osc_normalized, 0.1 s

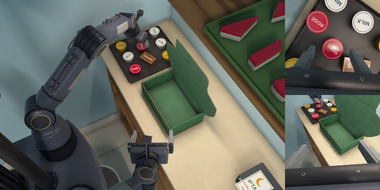R 389 -97 286, 47 72 -50, 87 -49 10, 110. L 600 468 72, 32 17 -93, 48 -88 1, 74. Base. Camera 230 -465 1194, 18 49 -85, 90 -44 -6

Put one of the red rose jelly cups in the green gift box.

[0.000, 0.000, 0.000, 0.000, 0.000, 0.000, -1.00, 0.012, 0.006, -0.070, 0.000, 0.000, 0.000, -0.34, 0.000, 0.000, 0.000]
